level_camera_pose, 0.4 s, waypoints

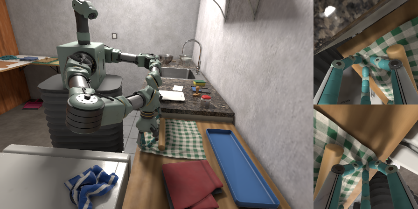R -24 497 641, -3 100 0, -100 -3 7, 18, tips 0 -17 146, 15 9 147, -15 8 147. L -7 497 870, -3 100 0, 100 3 -7, 23, tips 0 20 146, 17 -10 146, -16 -9 146. Base. Camera 512, 2 41 91, 100 -6 0
R494624410497600500400497507018t500500500i500500500m500500500 L498624468497600500600503493023t500500500i500500500m500500500 B500500500

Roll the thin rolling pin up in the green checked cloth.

R492625411496600500400496507005t500506500i493496500m507497500 L496625467496600500600504493012t500494500i494503500m506503500
